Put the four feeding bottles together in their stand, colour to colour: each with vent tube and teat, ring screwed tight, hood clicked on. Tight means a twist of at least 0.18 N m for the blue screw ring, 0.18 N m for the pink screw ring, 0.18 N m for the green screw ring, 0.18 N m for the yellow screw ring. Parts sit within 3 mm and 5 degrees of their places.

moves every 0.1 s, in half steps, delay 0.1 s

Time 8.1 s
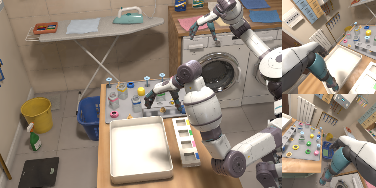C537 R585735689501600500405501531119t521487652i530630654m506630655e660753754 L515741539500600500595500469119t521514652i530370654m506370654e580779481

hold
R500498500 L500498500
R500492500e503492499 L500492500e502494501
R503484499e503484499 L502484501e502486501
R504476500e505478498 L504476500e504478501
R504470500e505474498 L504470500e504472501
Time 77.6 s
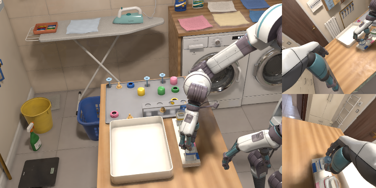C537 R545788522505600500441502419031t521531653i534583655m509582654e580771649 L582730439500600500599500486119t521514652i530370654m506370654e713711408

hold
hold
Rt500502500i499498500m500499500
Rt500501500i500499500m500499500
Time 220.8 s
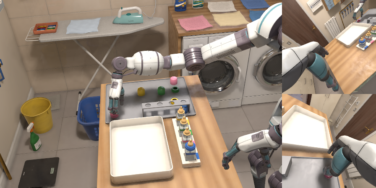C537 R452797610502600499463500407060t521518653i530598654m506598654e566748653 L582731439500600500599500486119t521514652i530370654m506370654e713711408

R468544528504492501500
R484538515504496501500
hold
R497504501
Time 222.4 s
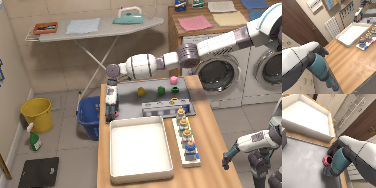C537 R445812617500600501471501404060t521518653i530598654m506598654e557736642 L582731439500600500599500486119t521514652i530370654m506370654e713711408

Rt500509500i500492500m500492500
Rt500511500i500490500m500490500
Rt500510500i500490500m500490500
Rt500501500i500499500m500501500
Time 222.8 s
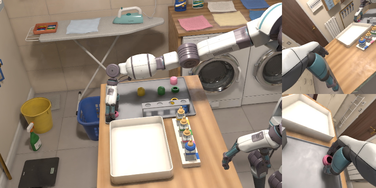C537 R445812617500600501471501404044t521525653i530591655m506589654e557736642 L582731439500600500599500486119t521514652i530370654m506370654e713711408

Rt501508498i500495498m500501499
Rt501515497i500492498m500499499
R500498500t501516497i499490498m500497499
R500480500t501517497i499487498m500494499
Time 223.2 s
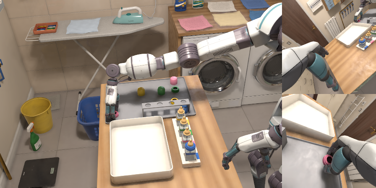C537 R445812617500600501470501404043t521527653i530591654m506590654e557736642 L582731439500600500599500486119t521514652i530370654m506370654e713711408

R502464501
R502458501m500494499
R500464500
R500478500
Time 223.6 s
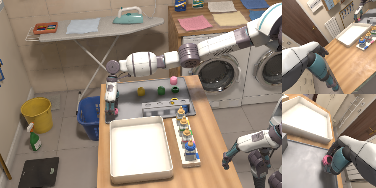C537 R445805617500600501470501404042t521527653i530590655m505588654e558738646 L582730439500600500599500486119t521514652i530370654m506370654e713711408

hold
hold
hold
R516484487500496500500
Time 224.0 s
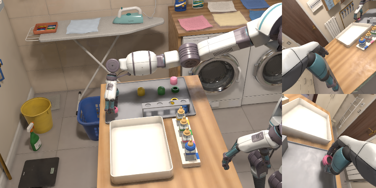C537 R445804617500600501471501404042t521526653i530590655m505588654e558738646 L582731439500600500599500486119t521514652i530370654m506370654e713711408

R539468472500492500500
R560456456500488500500
R574452447498486499500
R583456440498482499500
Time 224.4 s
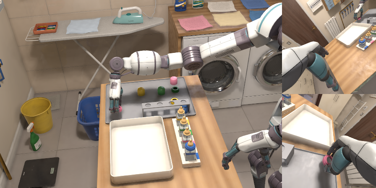C537 R456795609499600502478501402042t521526653i530589655m505588654e566749654 L582730439500600500599500486119t521514652i530370654m506370654e713711408

R586464439499482497500
R585470434499482497500
R586472432499482497500
R588474433500482496500
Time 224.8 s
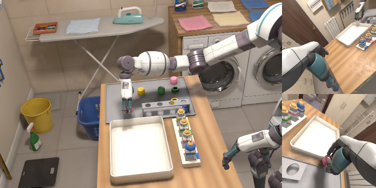C537 R474788595499600502490502400042t521526653i530589655m505588654e574758658 L582731439500600500599500486119t521514652i530370654m506370654e713711408

R587474435500482496500
R589474436499482497500
R588472433499482497500
R588474433499482497500
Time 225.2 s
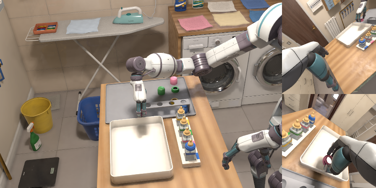C537 R492783582499600502503502400042t521526653i530589655m505588654e578764658 L582731439500600500599500486119t521514652i530370654m506370654e713711408

R587472435499482497500
R587474435499482497500
R588472433501482498500
R588472433501482498500
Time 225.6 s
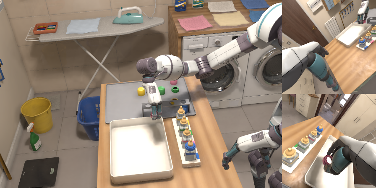C537 R510777568499600502516502401042t521526653i530589655m505588654e581767656 L582731439500600500599500486119t521514652i530370654m506370654e713711408

R588474433499482497500
R587474435499482497500
R588474433501482496500
R588480433501482498500e487490489
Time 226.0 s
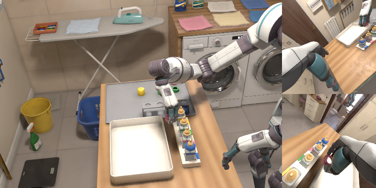C537 R529771555499600503528503404042t521526653i530589655m505588654e581770650 L582731439500600500599500486119t521514652i530370654m506370654e713711408

R585496436499482497500e490490494
R569526449499486497500
R550554464499490497500
R525560480
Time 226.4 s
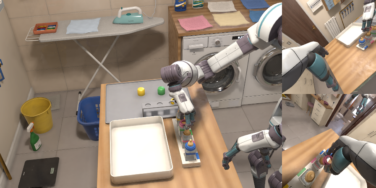C537 R544776544499600503538503408042t521526653i530589655m505588654e582771648 L582731439500600500599500486119t521514652i530370654m506370654e713711408

R507550492
R500530500
hold
hold
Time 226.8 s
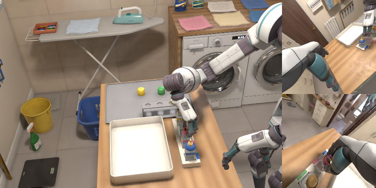C537 R545783543500600502538502408042t521526653i530589655m505588654e585774649 L582731439500600500599500486119t521514652i530370654m506370654e713711408

hold
hold
hold
R499502502502498501500
R499504504
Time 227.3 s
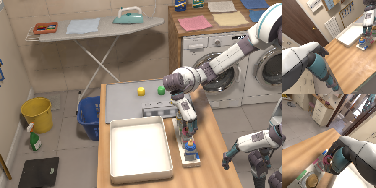C537 R545783543500600502539502408042t521526653i530589655m505588654e585774649 L582731439500600500599500486119t521514652i530370654m506370654e713711408

R499502502502500501500
hold
hold
hold
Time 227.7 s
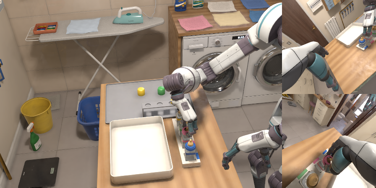C537 R545783543499600504539504408042t521526653i530589655m505588654e584773649 L582731439500600500599500486119t521514652i530370654m506370654e713711408

R500508500
R502516501
R502522501
R500520500
hold
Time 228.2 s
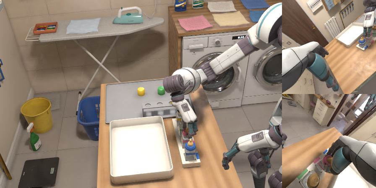C537 R545787543499600504539504408042t521526653i530589655m505588654e586774650 L582731439500600500599500486119t521514652i530370654m506370654e713711408

hold
R500504500
hold
R500504500500508500500
R500504500500544500500
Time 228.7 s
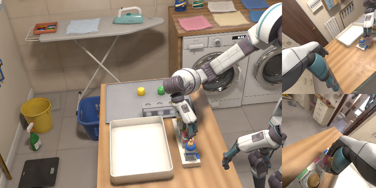C537 R545787543499600503539504408042t521526653i530589655m505588654e586775650 L582731439500600500599500486119t521514652i530370654m506370654e713711408

R500506500499582502500e553540523
R500506500499604502500
R499506497499608502500e568552496
R497506497500608500500
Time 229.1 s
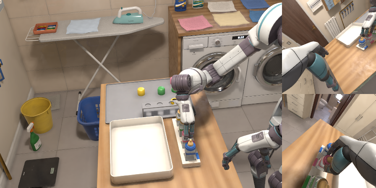C537 R545787543501600504481504402042t521527653i530589655m505588654e598783652 L582731439500600500599500486119t521514652i530370654m506370654e713711408

R497506497500608500500
R497506497501610503500e557550434
R496506499503610503500
R498506499504608501500
